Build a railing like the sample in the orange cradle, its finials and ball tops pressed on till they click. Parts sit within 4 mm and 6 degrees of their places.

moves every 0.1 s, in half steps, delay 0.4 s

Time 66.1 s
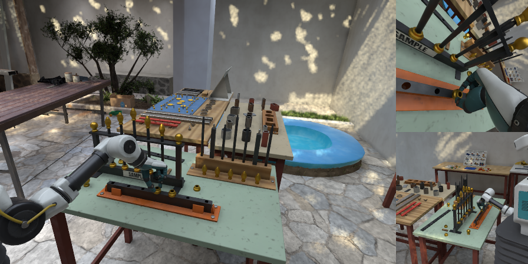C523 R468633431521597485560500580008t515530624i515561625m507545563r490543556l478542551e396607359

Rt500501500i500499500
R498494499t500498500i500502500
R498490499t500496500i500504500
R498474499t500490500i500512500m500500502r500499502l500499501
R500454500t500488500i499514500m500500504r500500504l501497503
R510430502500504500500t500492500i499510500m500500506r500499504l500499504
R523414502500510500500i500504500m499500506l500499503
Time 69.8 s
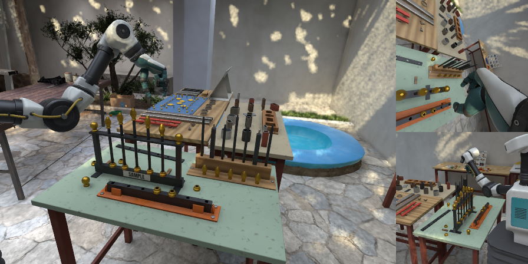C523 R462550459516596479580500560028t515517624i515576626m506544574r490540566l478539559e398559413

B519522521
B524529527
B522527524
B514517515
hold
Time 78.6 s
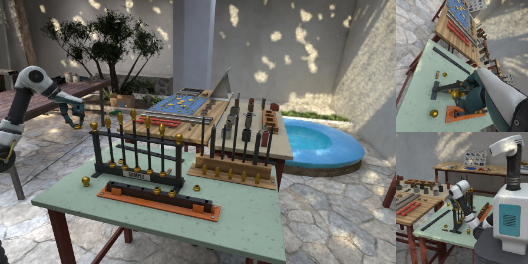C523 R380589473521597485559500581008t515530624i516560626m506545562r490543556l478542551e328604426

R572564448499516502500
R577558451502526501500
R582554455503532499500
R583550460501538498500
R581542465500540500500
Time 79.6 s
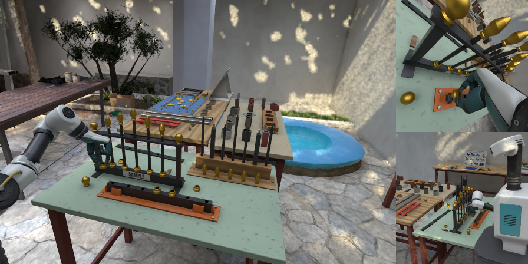C523 R415619447517597480574501567008t515530624i516560626m506545562r490543556l478542551e379596365

R557518478500532500500
R544514484500524500500
R530512488499518497500
R515508493499510497500
R508506496501506498500
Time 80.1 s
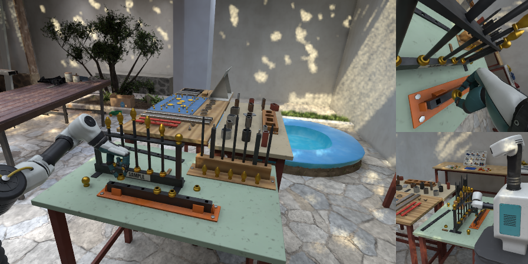C523 R433626440510597476592500539008t515530624i516560626m506545562r490543556l478542551e385590364

hold
hold
hold
hold
hold
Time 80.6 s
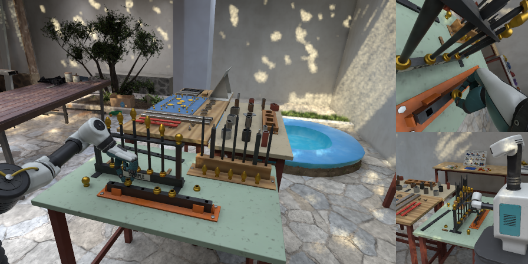C523 R439629438507597475596500527008t515530624i516560626m506545562r490543556l478542551e385591367

hold
hold
Rt502511497
R497496501
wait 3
R497502503
R496508505
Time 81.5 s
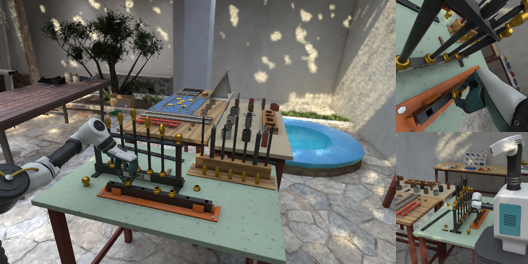C523 R439630438507597475596500527008t516530624i516560626m506545562r490543556l478542551e385591367

R496510505
R499508502
R497506501
R498502499
R498500499
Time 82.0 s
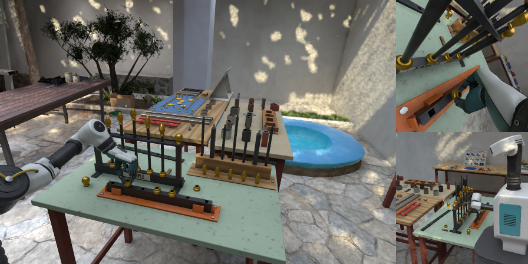C523 R439631439507597475596500527008t516530624i516560626m506545562r490543556l478542551e383592368

hold
hold
hold
R498496499t500506499i501494498
R498494499t500501500i500499500
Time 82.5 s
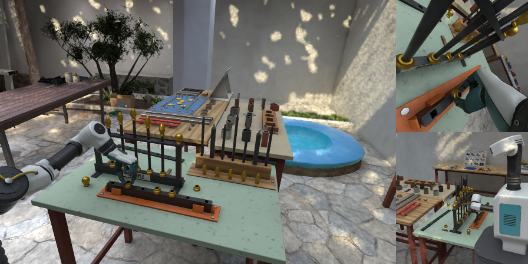C523 R439633439507597475596500527008t516530624i516560626m506545562r490543556l478542551e382594369

Rt500498500i500502500
R497490501t500496500i499504500
R497472501t500490500i500513500m500500502r500499502l500499501
R499450502t499487500i499515500m500497504r500496504l501497503
R501424503t499492500i500511500m500499505r500499505l501498505
R503404503m500500506r500497505
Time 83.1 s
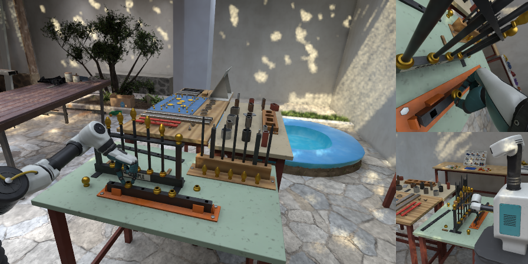C523 R439633439507597475596500527011t516528624i516562626m506545562r490543556l478542551e382594368

R505390508m500500506r500500506l500500502
R510386514499498502500m500500506l500500502
R516384521
R522382527500496500500m500500503r500500502
R528390534500496500500l500500502
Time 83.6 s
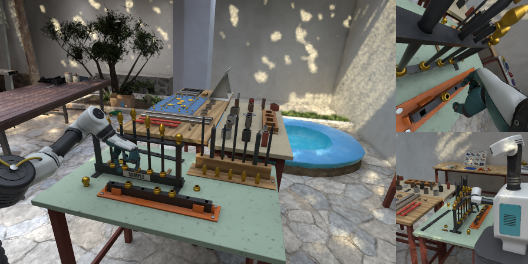C523 R440616440508597476596499528028t515517624i515576626m506544569r490540562l479539556e390585367

R534394540500494500500
R537400550500494500500
R539404557499492497500l501500501
R540414566499490497500
R540422572499488497500
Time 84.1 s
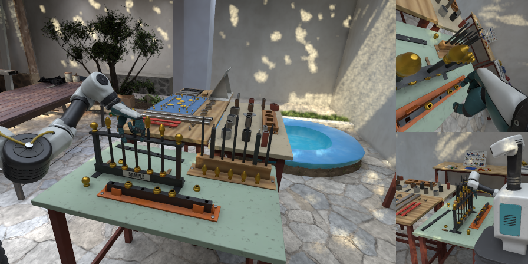C523 R446588446507597476595500530028t515517624i515576626m506544574r490540566l478539558e398575377

R534438576499486497500
R525452577499484497500
R507476575501486498500
R486494567501486498500
R461512560501488498500
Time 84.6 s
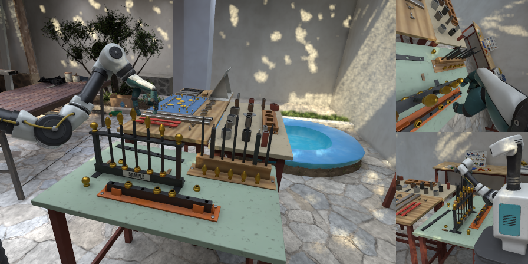C523 R456567462509597476593501538028t515517624i515576626m506543575r490540566l479539559e392572413

R438522554501490498500
R416532548
R401540543
R395542536500504500500
R397544533500508500500
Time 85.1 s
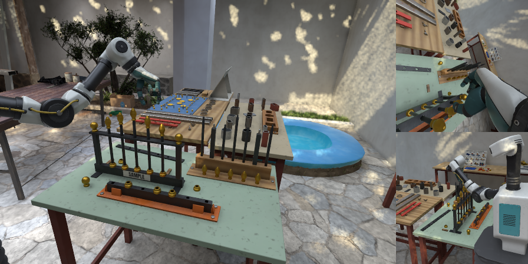C523 R454564479512597477587501549028t515517624i515576626m506544575r490540566l479539559e385564431

R402548535500512500500
R408558537500516500500
R421570537500518500500
R433582537500518500500
R452594533500516500500
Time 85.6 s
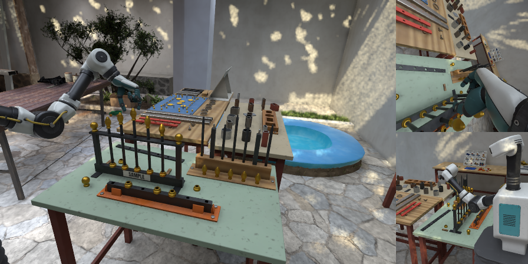C523 R430575490512597477588500547028t515517624i515576626m506543575r490540566l479539559e370576437

R466604530499514502500
R478608524499512502500
R485610518500508500500
R489612513501506498500
R493612508
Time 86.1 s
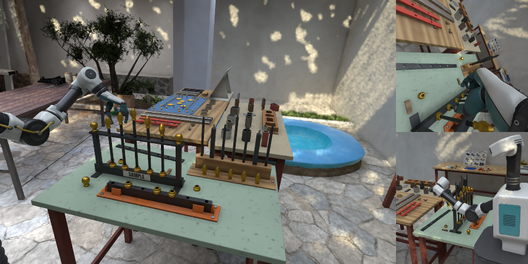C523 R413596499509597476594500533028t515517624i515576626m506543575r490540566l479539559e353585440

R494600504
R495582502502502501500
R497558501
R498538499
R498520499
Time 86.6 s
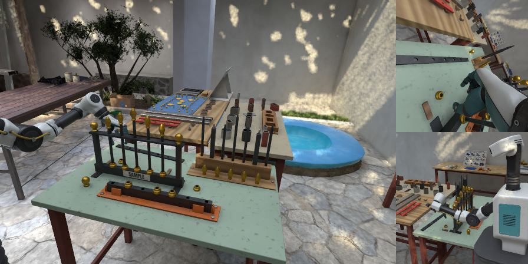C523 R411625503507596475596500528028t515517624i515576626m506544575r490540566l479539559e348590438

R498508499
hold
hold
hold
hold
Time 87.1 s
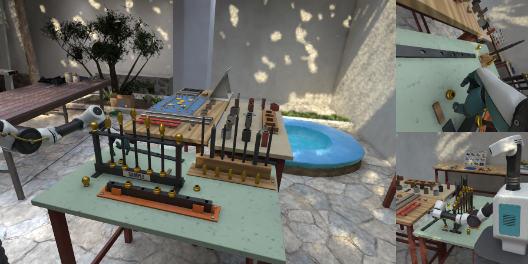C523 R411637504507597475596500527028t515517624i515576626m506543575r490540566l479539559e347591437

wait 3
R497496497
hold
hold
R499496497
hold
hold
R498504499t500505500i500494500
R499514497
R499524497498500499500i500494500
R499526497t500504500i500494500
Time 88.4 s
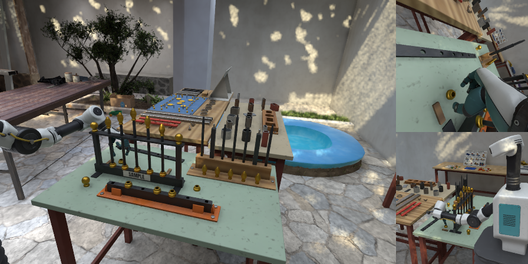C523 R411638504507597475596500527028t515517624i515576626m506543575r490540566l479539559e347592437

R498522499t500504500i500494500
R498514499i500494500
R498506499t500504500i500494500
Rt499504500i500493500
Rt499504500i500493500
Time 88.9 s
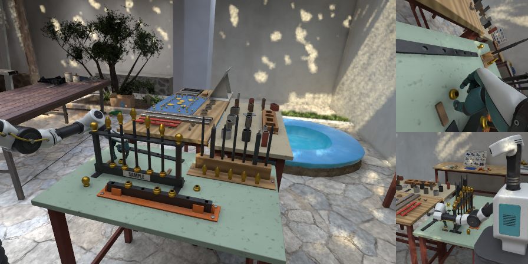C523 R411642503507596474596500527020t515522624i515570626m506543575r490540566l479539559e347591437

R496496499t500505500i501493500
Rt501503499i501495498
Rt501507498i501492497m500500498r500500498l500500499
Rt501512497i502488495m500500497r500500497l500500497
Rt501513497
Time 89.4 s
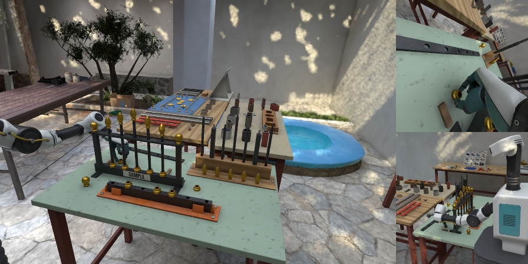C523 R411645503507596475596500527011t515527625i515561626m506544575r490540566l479539559e347591437

Rt501509498i501493498m500500497r500500497
R499484497t501506499i501496499m500500497r500500497l501501498
R499462497m500500497l501501498
R501436498501498498500m500500497r500501498l500501498
R504416499m500500497r500501498
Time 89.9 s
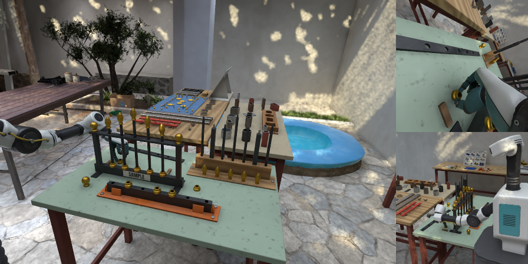C523 R411645503507596475596500527009t515527624i516558625m506544572r490540564l479539557e347591437

R512402496500496500500
R526390492500494500500
R537386486500492500500
R545386482500492500500
R547388477499492502500
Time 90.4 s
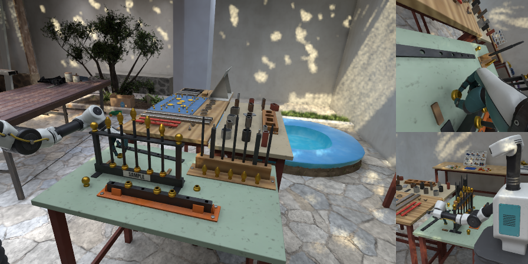C523 R411635503508596475596500528009t515527625i516559626m507544568r490541560l479540554e347592436

R549388475500492500500
R549390471500492500500
R550392469498494499500
R550390467498494499500
R551392465500494500500
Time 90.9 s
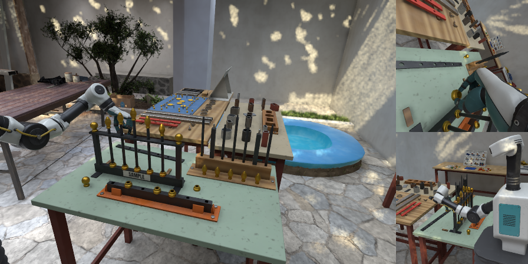C523 R421608500509597476594500534009t515527625i516559626m507544567r490541560l478540554e356587438

R552394463500494500500
R550394461500496500500
R549396460500496500500
R549396458501496498500
R551398455501494498500t502506499
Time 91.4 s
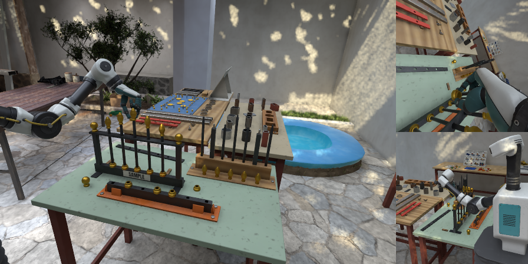C523 R434582493510596476592500539009t515527625i516559626m507544567r490541560l478540554e368576439

R551398453500494500500
R552400451500494500500
R551400448500494500500r500501500
R551402446501494498500
R550406446501494498500t501507498
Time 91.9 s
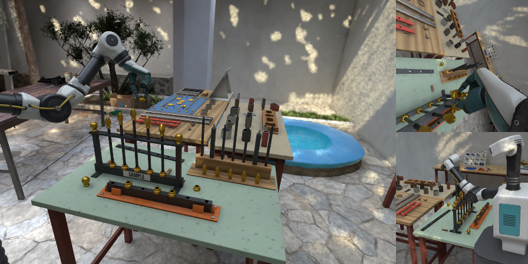C523 R448556483511596476590500543009t515527625i516559626m507544567r490541560l478540554e380560438

R544416448501494498500
R539430452500494500500t501506499i500495499r499500499
R528458463i500494498
R518488473501498498500t501505499i500495498
R508524479501500498500
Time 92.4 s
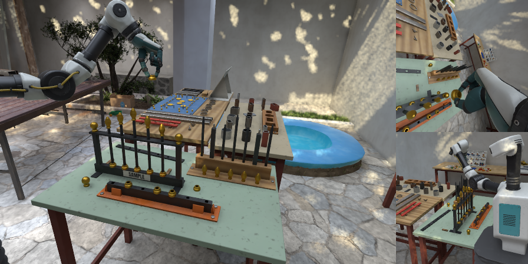C523 R461533470512597477588500548009t516527625i516559626m507544567r490542560l479540554e387539437

R500554483501504498500
R494582483500508500500
R489600479500512500500
R480608474500516500500
R470608470500516500500
